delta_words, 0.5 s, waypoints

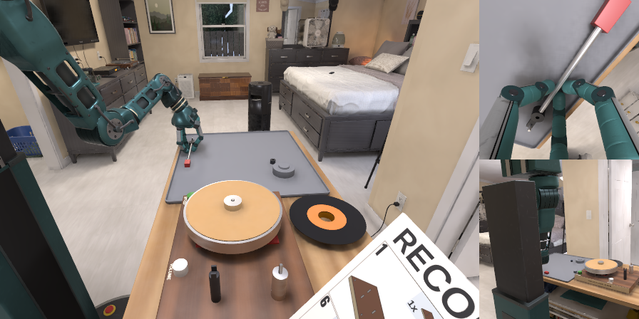R -194 402 851, 0 100 1, -100 0 -9, 10, tips 0 -16 153, 12 7 152, -9 5 153. Base. Camera 423, 0 47 88, 100 1 0

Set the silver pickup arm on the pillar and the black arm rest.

R right 10 up 30 near 5 tipaway 0 close 10t500516492i487492492m516491489 B500500500
